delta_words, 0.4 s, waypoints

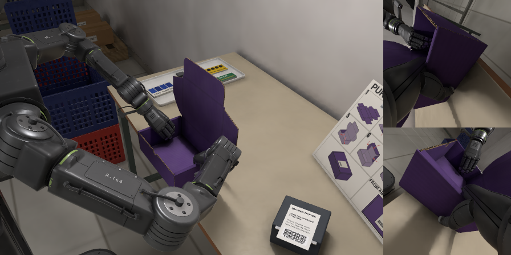R 12 780 778, 4 100 7, -51 -4 86, 14, tips 13 27 104, 18 52 105, 3 54 105, -10 52 103, -23 52 91. L -116 781 987, 36 89 28, -55 -4 84, 5, tips 12 -32 103, 17 -49 104, 4 -50 104, -10 -50 102, -23 -50 92. Base. Camera 802, -2 60 80, 100 3 0

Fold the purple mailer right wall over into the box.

R right 1 down 1 tipaway 0 close 14t502524490i499488495m500494497r500499499l500499500 L down 4 away 2 tipright 1 close 5t502487495i501504499m500502499r499502499l500500500 B500500499
